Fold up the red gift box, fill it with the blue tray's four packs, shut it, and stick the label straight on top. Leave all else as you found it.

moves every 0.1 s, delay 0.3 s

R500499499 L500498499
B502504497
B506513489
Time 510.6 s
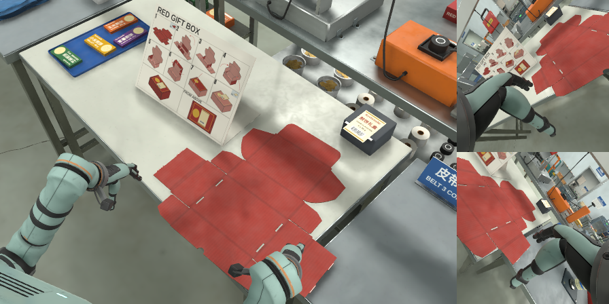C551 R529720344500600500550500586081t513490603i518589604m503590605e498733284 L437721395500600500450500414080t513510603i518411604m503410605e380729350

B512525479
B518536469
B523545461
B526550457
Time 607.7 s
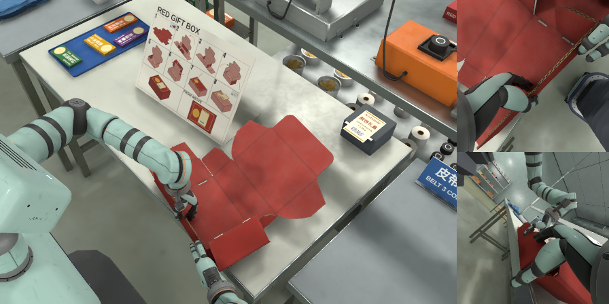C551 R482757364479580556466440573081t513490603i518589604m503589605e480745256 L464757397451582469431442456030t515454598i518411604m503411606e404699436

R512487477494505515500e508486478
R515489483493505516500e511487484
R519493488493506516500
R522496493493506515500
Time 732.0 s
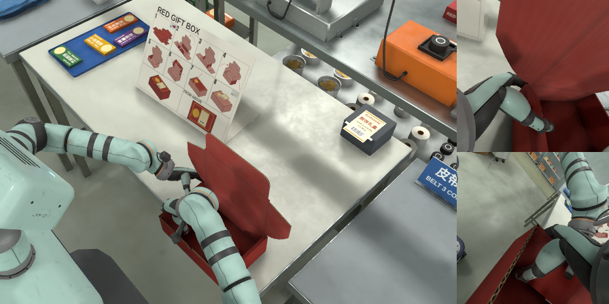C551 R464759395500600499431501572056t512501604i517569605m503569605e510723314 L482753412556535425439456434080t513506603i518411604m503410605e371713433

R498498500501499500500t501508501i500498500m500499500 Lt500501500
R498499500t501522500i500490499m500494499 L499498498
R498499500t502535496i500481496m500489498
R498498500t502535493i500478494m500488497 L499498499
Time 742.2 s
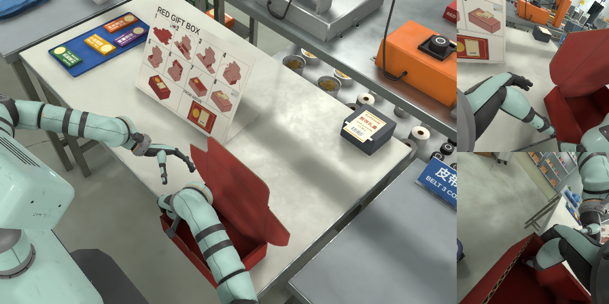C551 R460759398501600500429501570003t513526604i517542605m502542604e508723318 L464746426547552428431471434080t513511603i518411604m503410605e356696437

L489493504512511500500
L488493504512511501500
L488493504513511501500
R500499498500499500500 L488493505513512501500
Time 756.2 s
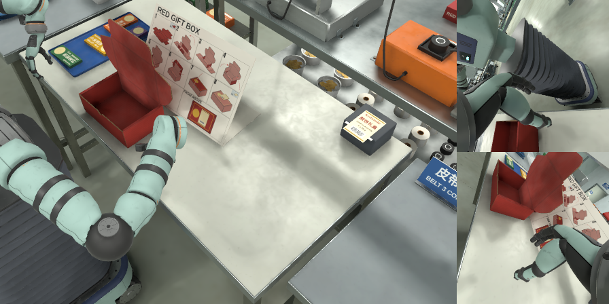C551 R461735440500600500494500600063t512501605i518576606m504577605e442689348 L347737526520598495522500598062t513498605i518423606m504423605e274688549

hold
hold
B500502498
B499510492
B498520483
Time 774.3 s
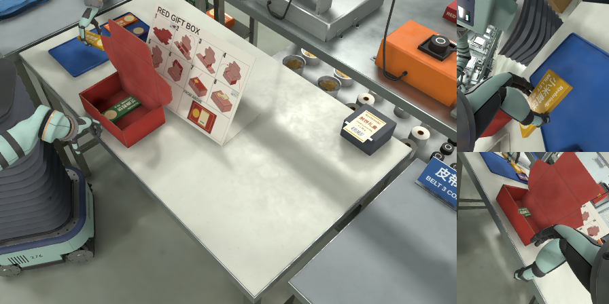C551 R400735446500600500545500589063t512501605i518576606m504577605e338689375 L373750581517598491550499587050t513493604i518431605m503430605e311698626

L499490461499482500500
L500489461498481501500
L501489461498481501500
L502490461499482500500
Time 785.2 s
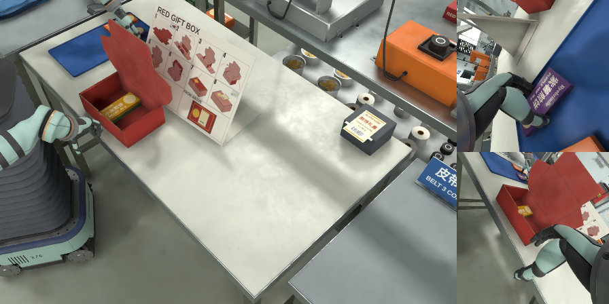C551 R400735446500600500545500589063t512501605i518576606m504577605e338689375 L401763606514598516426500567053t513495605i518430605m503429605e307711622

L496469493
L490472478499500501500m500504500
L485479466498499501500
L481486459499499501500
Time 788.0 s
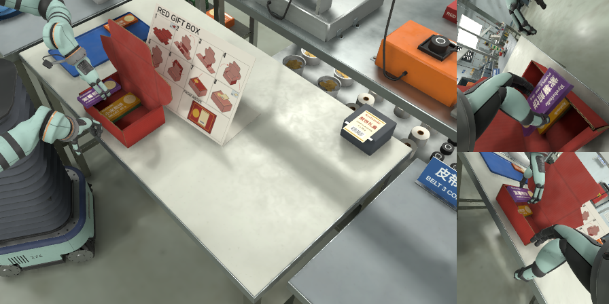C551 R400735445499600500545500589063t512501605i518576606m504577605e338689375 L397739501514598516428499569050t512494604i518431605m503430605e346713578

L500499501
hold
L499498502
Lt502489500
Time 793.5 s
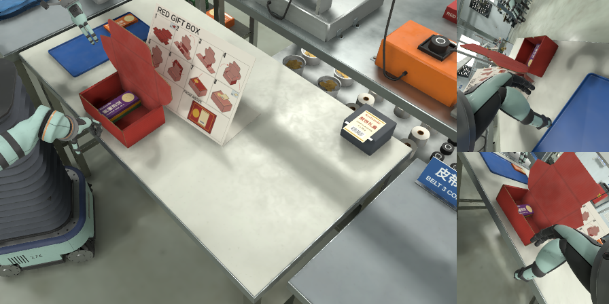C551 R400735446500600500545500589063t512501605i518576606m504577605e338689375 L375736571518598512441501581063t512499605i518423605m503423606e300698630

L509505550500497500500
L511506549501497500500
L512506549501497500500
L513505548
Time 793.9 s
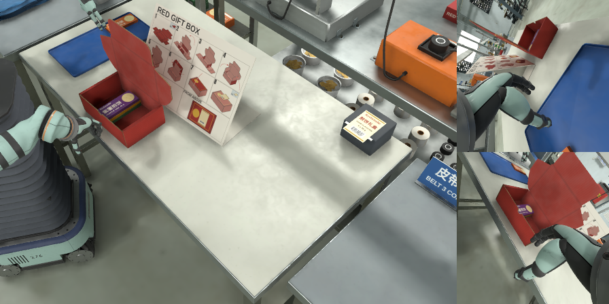C551 R400735446500600500545500589063t512501605i518576606m504577605e338689375 L378738591517598512439501579063t512499605i518423605m503423606e291692633

L514506548501498500500
L514506548501497500500
L510504536
L504501516
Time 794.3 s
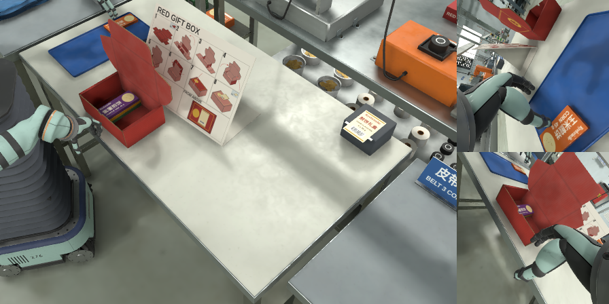C551 R400735446500600500545500589063t512501605i518576606m504577605e338689375 L383741613517598513436501577063t512499605i518423605m503423606e291692633

hold
L499498499
hold
L500509500
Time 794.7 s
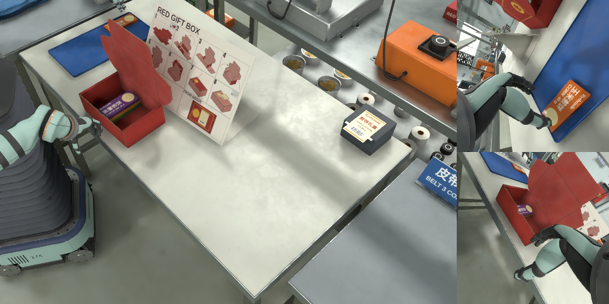C551 R400735446500600500545500589063t512501605i518576606m504577605e338689375 L388743628516598513434501575063t512499605i518423605m503423606e295695632

L500527500
L500535500
L500531500
L499525500
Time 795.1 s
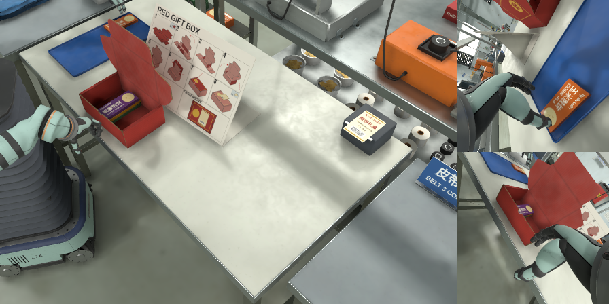C551 R400735446500600500545500589063t512501605i518576606m504577605e338689375 L388746628516598514434500575063t512499605i518423605m503423606e296696632

L499521499
L499515499
L499506500
L499500500
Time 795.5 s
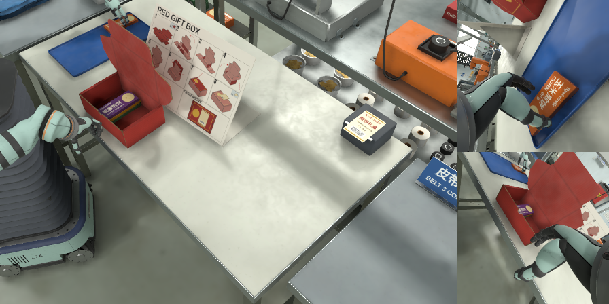C551 R400735446500600500545500589063t512501605i518576606m504577605e338689375 L388759628516598514434500575063t512499605i518423605m503423606e297704628

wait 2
Lt500497499i500506500m500505499
Lm500505500
Lt500497500i500506500m500505500
Lt500495500i500506500m500505500
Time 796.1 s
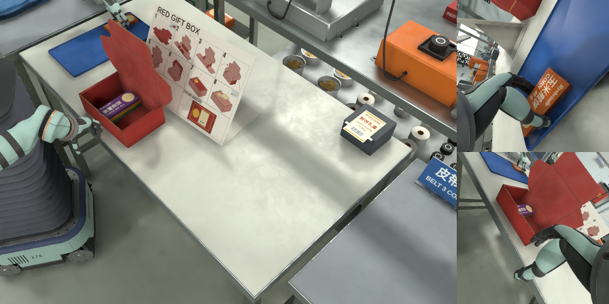C551 R400735446500600500545500589063t512501605i518576606m504577605e338689375 L388763628516598514434500575062t512498605i518423605m503423606e298706627

Lt500498500i500502500m500505500
Lt500499500m501500500
Lt500494500i500503500m500501500
Lt500489500i500506500m500502500
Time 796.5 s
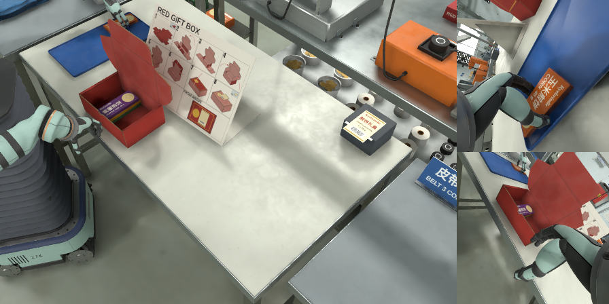C551 R400735446500600500545500589063t512501605i518576606m504577605e338689375 L388763628516598514434500575053t513495604i518430605m503429605e298706627

Lt501488500i500507500m500503500
hold
L499490500t501488499i499508499m500505499
L499475500
L498468490500499501500
L495472474
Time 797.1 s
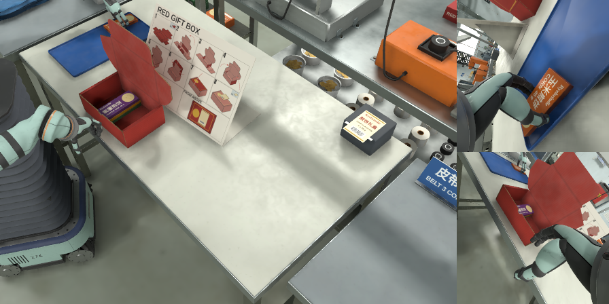C551 R400735446500600500545500589063t512501605i518576606m504577605e338689375 L388763628516598514434500575051t513493605i518430605m504429606e298706627

L493481460499499501500
L491488452
L490491449498499501500
L488491449498499502500
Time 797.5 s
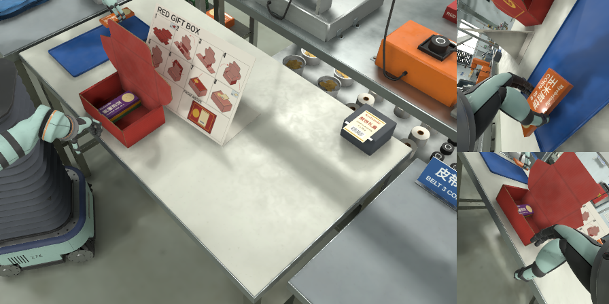C551 R400735446500600500545500589063t512501605i518576606m504577605e338689375 L387752621515598515433499574050t513493604i517431605m503430605e295700630

L487491449498499502500
L486491450498499502500
L485490450497499502500
L485490450497499502500e510509495
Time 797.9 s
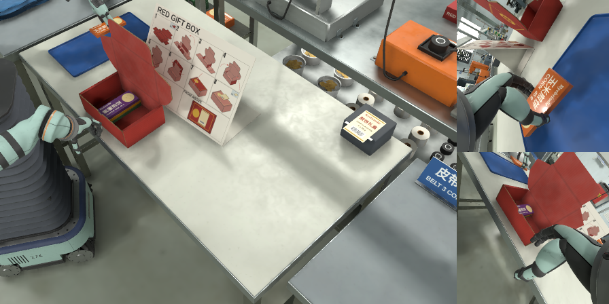C551 R400735446500600500545500589063t512501605i518576606m504577605e338689375 L382748599513598513432499573050t513493604i517431605m503430605e293697632

L487490450498499501500
L488490450498499501500
L489490450498498502500
L492490449
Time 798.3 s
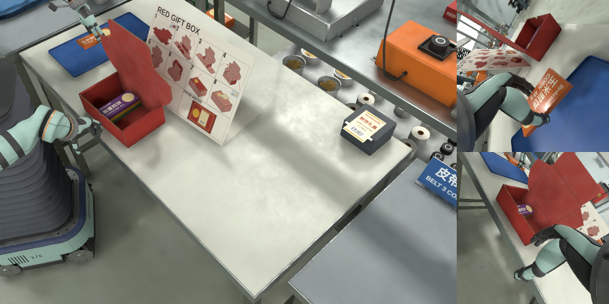C551 R400735446500600500545500589063t512501605i518576606m504577605e338689375 L376744577510599511430499572050t513493604i517431605m503430605e296699631

L496491449498499501500t499489500i501508500
L499492449
L504493449499499500500e540518468
L509494449500499499500e541517462
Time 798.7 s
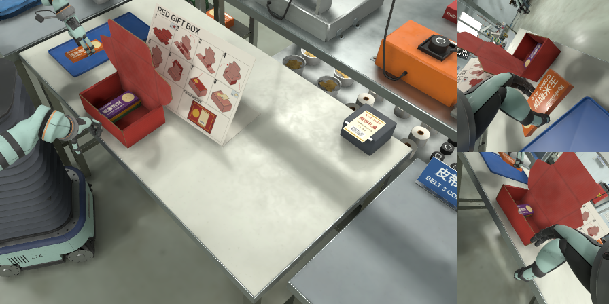C551 R400735446500600500545500589063t512501605i518576606m504577605e338689375 L373741554508599509429499570050t513493604i517431605m503430605e306704625

L514495451501500498500
L519496453501500498500t502489499i499509499m500501500
L524498455501500498500
L528499457502500497500
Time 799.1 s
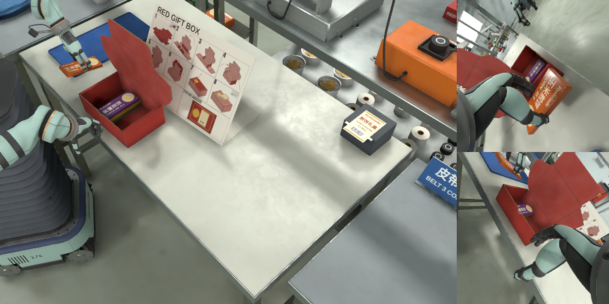C551 R400735446500600500545500589063t512501605i518576606m504577605e338689375 L376738531508599509428500569048t511493605i519430606m503432605e324711612

L531500460503500496500
L533501462503501496500
L526501472502501497500
L512500488
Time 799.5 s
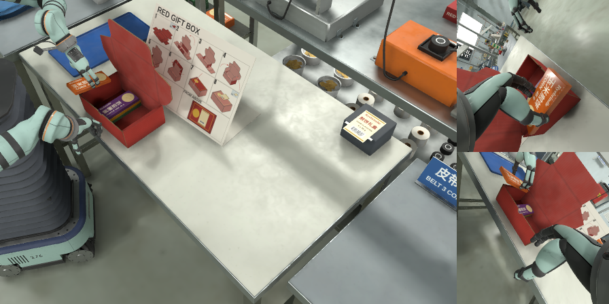C551 R400735446500600500545500589063t512501605i518576606m504577605e338689375 L387738511511599513428499569048t512492605i519430605m503432605e340712592

hold
hold
hold
hold
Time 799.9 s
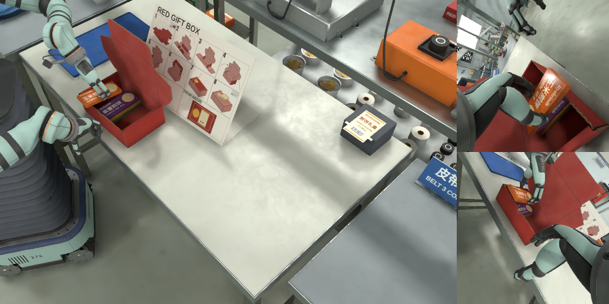C551 R400735445499600500545500589063t512501605i518576606m504577605e338689375 L397739501514598516428499570048t512492605i519430605m503432605e347710579

hold
L500499500
hold
hold
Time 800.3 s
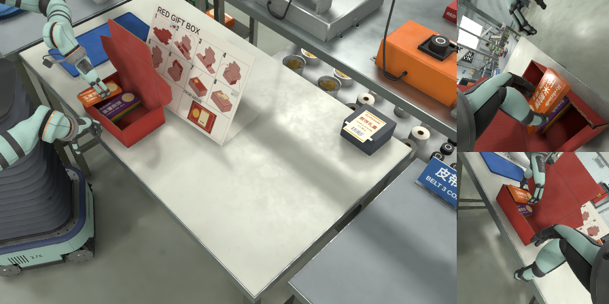C551 R400735446500600500545500589063t512501605i518576606m504577605e338689375 L397739502514598515428500570048t512492605i519430605m503432605e347711579

hold
L517502508
L532508513t502489499i499509499
L526519510
L513528505
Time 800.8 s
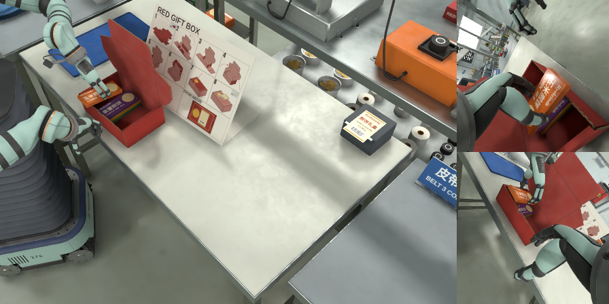C551 R400735446500600500545500589063t512501605i518576606m504577605e338689375 L397739502514598515428500570048t512492605i519430605m503432605e347711579

L503527503
L499519502
L499509501
Lt500488499i500508499m500505499
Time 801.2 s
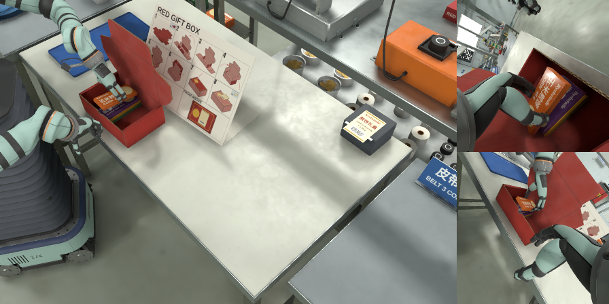C551 R400735446500600500545500589063t512501605i518576606m504577605e338689375 L408748505514598515428499570048t513492604i518430605m503432605e347712578

L499504501
hold
Rt500502500i499499500m500497500 Lt500491499i500505500m500505499
Rt500504500i499497500m500496500 Lt500497500i500502500m500501500
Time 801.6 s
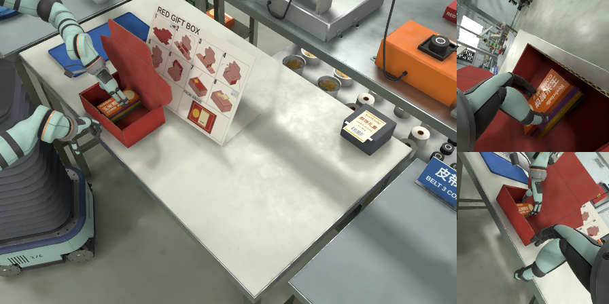C551 R399735446500600500545500589063t512501605i518576606m504577605e338689375 L408752505515598515428501570046t513491604i517433605m503431605e345714578

Rt500504500 Lt501500500i500499500m500499500
Rt500503500i500497500 Lt500501500i500498500m500498500
Rt501508500i500496500m500497500 Lt500501500i500497500m500497500
Rt500501500i500500499m500499500 Lt500502500i501497501m500497500
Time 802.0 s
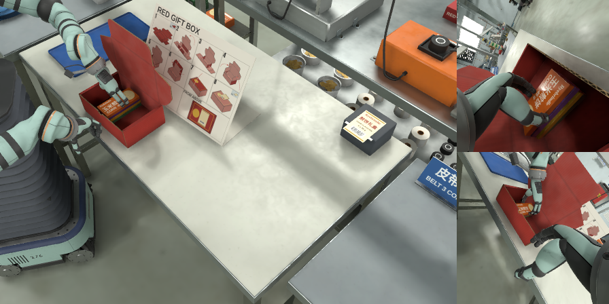C551 R400735446500600500545500589058t512503605i517575606m504574605e338689375 L408752505515598514428501570047t513492604i517433604m503431605e345714578

Rt500507500i500497500m500497500 Lt500505500i501493501m500495500
Rt500498500i500501500m500501500 Lt500506500i501492501m500493500
L498501502t500504500i501493501
Li502497501m501497500
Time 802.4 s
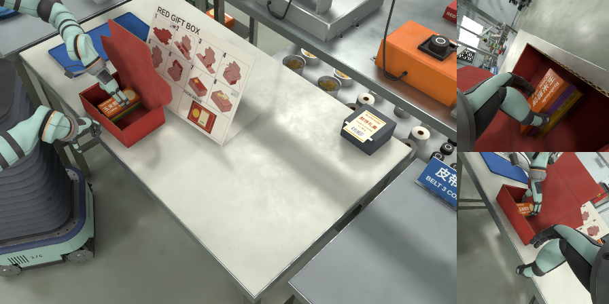C551 R400735446500600500545500589051t513508605i517572605m504572606e338689375 L408753505515598514428501570053t513494604i517428604m503427605e345714578

R500497502501500500500 L498497501m501500500
R506493507508500500500 L498487501i501502500
R513488512515500500500 L498477501i500503500m500502500
R516486515518500501500 L497472502500502500500i500503500
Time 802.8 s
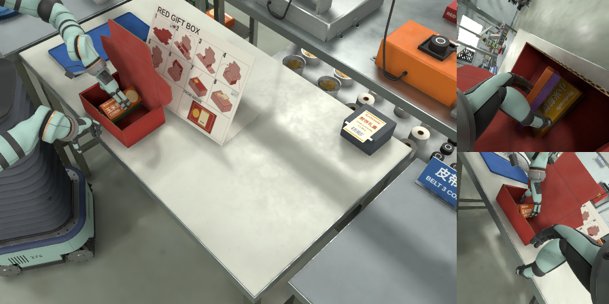C551 R400735446499600500545500589053t513507605i517572606m504573606e338689375 L408753506515598515428500570067t513499604i518418605m503420605e345714578

R516487515518500501500 L495473504500504499500i499502500
R516487516518500500500 L491482507501507499500m500501500
R515487516518501500500 L488490511502509498500
R515487516518501501500 L487493512501510498500
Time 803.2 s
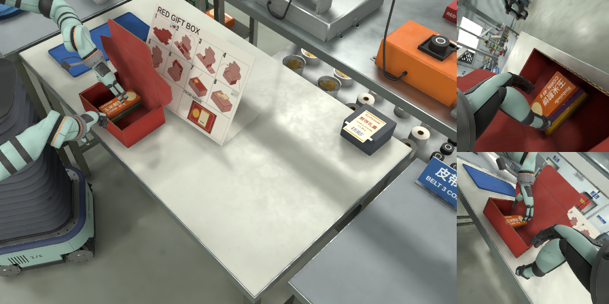C551 R405731451498598519545484588053t513507605i517572606m504573606e339695377 L407745506515598515429500570064t513499604i518421605m504422605e347711579

R516487516518500501500 L487495512501511498500
R516487515518500500500 L487495511502512498500
R516488515518500500500 L487495511502511499500
R516487516518500501500 L487495512501511499500
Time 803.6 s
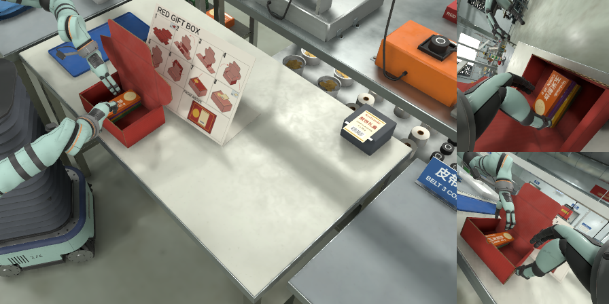C551 R412726458497589545546461580053t513507605i517572606m504573606e342705383 L403740510520597515439501579063t513499604i518422605m504423605e346709586

R516487516518501501500 L487495512501511498500
R515488516518501500500 L487495512502511498500
R515488517518501500500 L487495512502511498500
R516488516518501501500 L487495512501511498500
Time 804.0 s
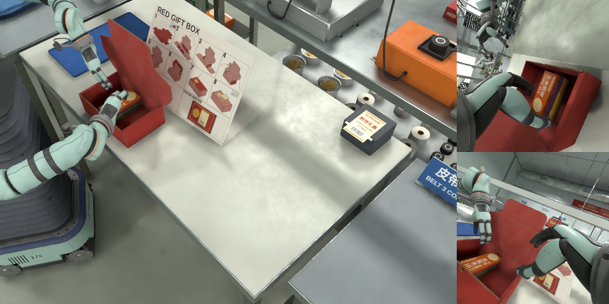C551 R421719466496571570547439564053t513507605i517572606m504573606e347715392 L397738515526596513455500589063t513499604i518422605m504423605e343708593

R516488516518500501500e513517535 L487495512501511499500
R516488517518500500500e513517540 L487495512502511499500
R514489516517501500500e511514540 L488495511501510498500
R508493510510501501500e507507526 L492496506500506499500
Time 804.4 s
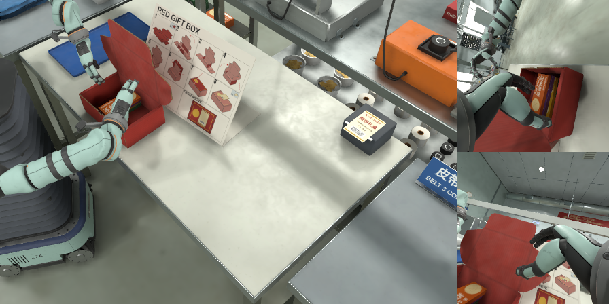C551 R429714474495549587548425545053t513507605i517572606m504573606e352723404 L392736520531595510471499596063t513499604i518422605m504423605e339706600

Re503502509
hold
L499498500
R499498500
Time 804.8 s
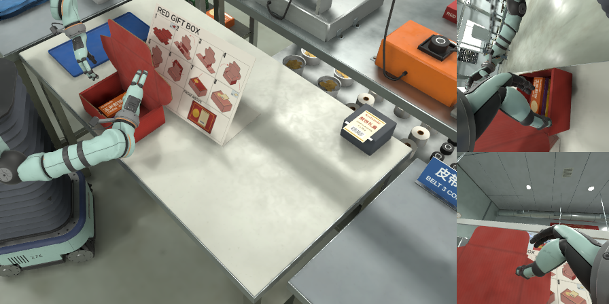C551 R434710479495531595549418529053t513507605i517572606m504573606e356728419 L389735524534594507482499598063t513499604i518422605m504423605e336704605

B500495504
B499486512
B499476521
B499466528
